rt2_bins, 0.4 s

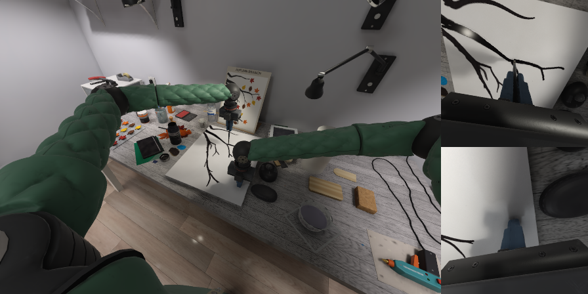R 576 103 789, 0 0 -100, -6 -100 0, 0. L 850 247 896, -1 0 -100, -11 -99 0, 7. Base. Head 21 41. Camera 143 33 1400, 70 27 -66, 35 -93 0

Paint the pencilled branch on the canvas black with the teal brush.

0 128 128 128 128 128 128 254 129 139 128 128 128 98 255 128 128 128 128 128
